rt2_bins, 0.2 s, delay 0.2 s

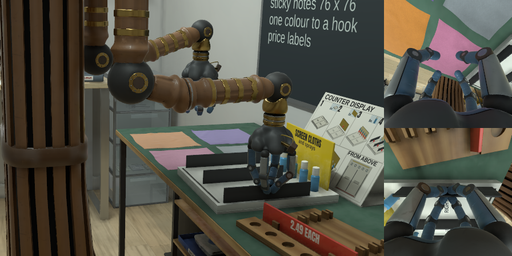R 471 -221 62, -1 1 -100, -70 72 1, 7, tips 0 -15 177, 13 -2 177, -1 11 177, -12 1 177. L 470 331 177, 0 0 -100, 97 -26 0, 60, tips 0 40 179, 40 0 179, 0 -40 179, -40 0 179. Base. Camera -239 -1459 548, 35 91 -23, 94 -35 4

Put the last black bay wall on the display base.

0 128 128 129 128 128 128 245 128 115 136 148 126 141 127 149 142 106 128 143 128 128 128 128 128 128 176 128 128 128 128 128 128 128 128 128 128 128 128 128 128 128
